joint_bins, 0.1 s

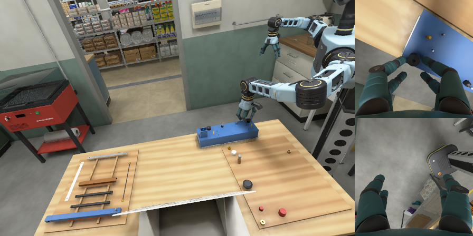R joints 114 87 -100 125 -81 101 69, 362 -341 239, 0 0 -100, -87 50 0, 112, tips 19 -66 131, 19 66 131, -19 66 131, -19 -66 131. L joints 89 67 -104 111 -96 76 103, 433 289 83, 0 0 -100, 53 85 0, 29, tips 19 23 131, 19 -23 132, -19 -23 131, -19 22 131. Torso joints 718. Base. Camera 361 1186 770, 41 -69 -60, -90 -41 -14

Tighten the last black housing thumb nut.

128 128 128 128 128 128 128 255 128 128 128 128 128 128 128 128 128 128 128 128 129 130 127 127 128 127 169 66 128 128 128 128 128 128 128 128 128 128 128 128 128 128 128 128
